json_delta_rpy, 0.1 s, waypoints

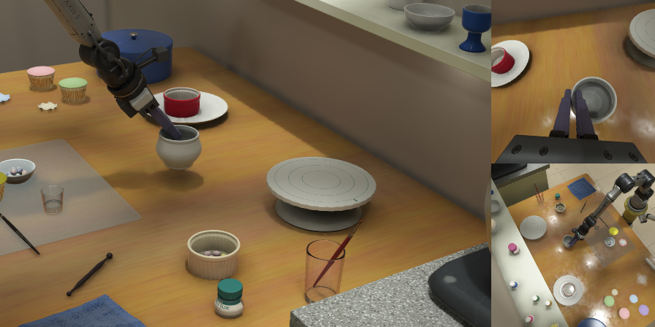R 546 231 837, 58 26 -77, 23 -96 -15, 8. Camera 374 -1234 1489, 19 88 -44, 98 -19 4

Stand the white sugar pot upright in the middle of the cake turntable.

{"arm": {"position": {"x": 7.6, "y": -4.5, "z": 38.0}, "rotation": {"roll": -0.3, "pitch": -0.2, "yaw": 0.9}, "grip": 0.01}}
